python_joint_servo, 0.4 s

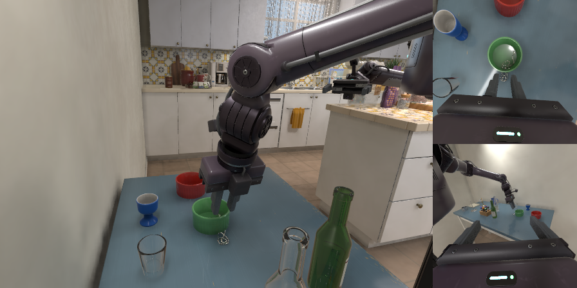R joints -37 46 17 142 -52 27 -141, 285 -66 294, 16 98 -11, 99 -16 -4, 110. L joints 34 85 -55 90 -54 6 -124, 442 479 83, 25 -19 -95, -61 -80 0, 26. Torso joints 785. Camera 248 856 354, 47 -83 -31, -86 -50 3
right.servo_j([-0.653, 0.803, 0.305, 2.486, -0.908, 0.465, -2.461])
right.gripper.move(0.110)
left.servo_j([0.599, 1.485, -0.963, 1.571, -0.948, 0.105, -2.169])
left.gripper.move(0.026)
torso.move(0.785)

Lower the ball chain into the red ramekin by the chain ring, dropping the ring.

right.servo_j([-0.651, 0.803, 0.304, 2.484, -0.908, 0.465, -2.460])
left.servo_j([0.631, 1.397, -0.965, 1.509, -1.043, 0.011, -2.189])
left.gripper.move(0.031)
